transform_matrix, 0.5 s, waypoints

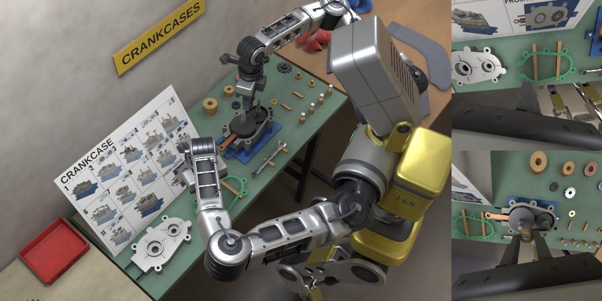R 437 -50 195, -1 0 -100, 16 -99 0, 30. L 408 246 131, 0 0 -100, -49 -87 0, 0. Base. Camera 40 769 1282, 28 -48 -83, -87 -50 0
right matrix: 0.987 0.160 -0.005 0.437 0.160 -0.987 -0.001 -0.050 -0.005 0.000 -1.000 0.195; gripper: 0.030
left matrix: 0.870 -0.493 -0.003 0.408 -0.493 -0.870 0.001 0.246 -0.003 0.000 -1.000 0.131; gripper: 0.000
base: 0.000 0.000 0.000

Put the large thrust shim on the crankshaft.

right matrix: 0.987 0.160 -0.001 0.444 0.160 -0.987 0.004 -0.035 -0.001 -0.004 -1.000 0.172; gripper: 0.027
left matrix: 0.870 -0.493 -0.003 0.408 -0.493 -0.870 0.000 0.246 -0.003 0.001 -1.000 0.131
